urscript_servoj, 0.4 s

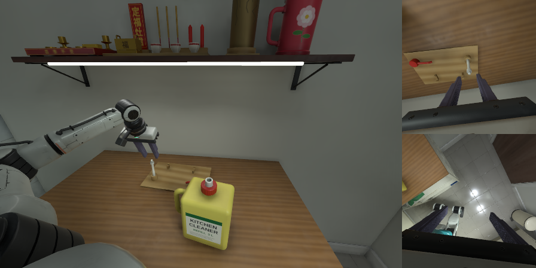R joints -23 135 49 100 -47 97 -140, 386 -269 1153, 0 0 -100, 0 -100 0, 128. L joints 116 105 -102 101 72 -85 -146, 367 652 958, 31 26 -92, -63 78 1, 46. Torso joints 328. Base. Head 47 25. Camera 133 67 1331, 62 66 -42, 73 -69 0
servoj([-0.3966, 2.3549, 0.8543, 1.7380, -0.8134, 1.6974, -2.4361]) # right
rq_move(0) # right
servoj([2.0217, 1.8258, -1.7771, 1.7613, 1.2571, -1.4835, -2.5449]) # left
rq_move(164) # left
set_torso([0.328])
set_base([0.000, 0.000, 0.0000])
set_head([0.8158, 0.4295])

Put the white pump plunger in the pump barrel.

servoj([1.9964, 1.8650, -1.8000, 1.8046, 1.2318, -1.4305, -2.4904]) # left
set_base([0.000, 0.000, 0.0003])
